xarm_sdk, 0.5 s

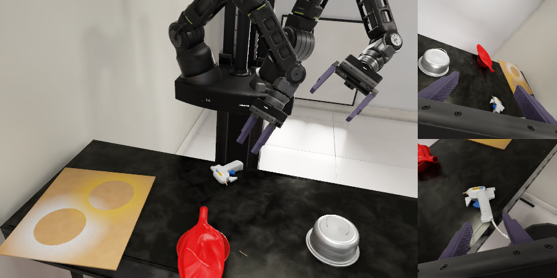R 363 111 78, 47 -39 -79, -63 -77 0, 60. L 388 329 275, 75 -50 -43, -33 -85 41, 110. Camera 1265 221 673, -81 -22 -54, -27 96 2
right.set_servo_cartesian([363.2, 110.8, 78.4, 179.8, -37.7, -39.1])
right.set_gripper_position(467)
left.set_servo_cartesian([388.0, 329.4, 275.3, 136.1, -53.7, 16.3])
left.set_gripper_position(850)

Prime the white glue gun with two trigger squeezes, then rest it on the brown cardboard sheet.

right.set_servo_cartesian([381.3, 100.1, 44.1, 179.7, -37.7, -39.0])
right.set_gripper_position(397)
left.set_servo_cartesian([387.7, 329.5, 275.3, 136.2, -53.8, 16.2])
